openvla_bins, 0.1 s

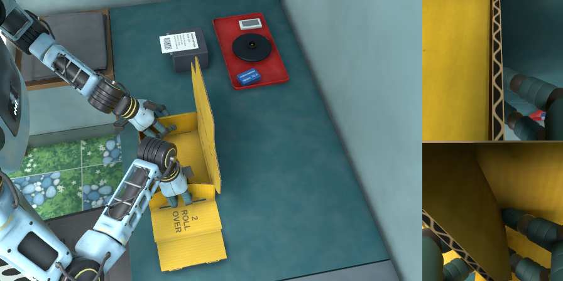R -75 141 1119, 19 51 84, -20 -82 54, 0, tips 18 -1 123, 19 14 127, -19 7 126, -19 -8 126. L -123 -37 1218, 63 33 71, -19 -82 55, 3, tips 18 8 128, 19 -11 128, -19 -11 128, -19 9 129. Base. Camera 1022, -1 -56 -83

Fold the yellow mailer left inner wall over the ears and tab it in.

128 128 128 128 128 128 0 128 128 128 128 128 128 128 128 128 128 128 128 128 126 125 128 128 128 0 128 128 128 128 128 128 128 128 128 128 128 128 128 128 128
